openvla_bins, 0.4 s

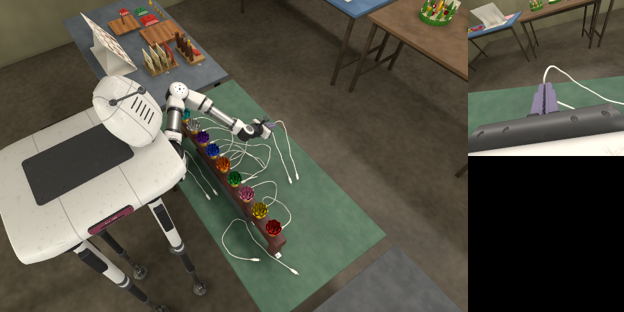R 202 -160 1676, 66 -23 72, 66 62 -41, 2. Base. Camera 2248, -2 -57 -82

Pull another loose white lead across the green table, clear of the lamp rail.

118 140 197 96 108 150 0 128 128 128
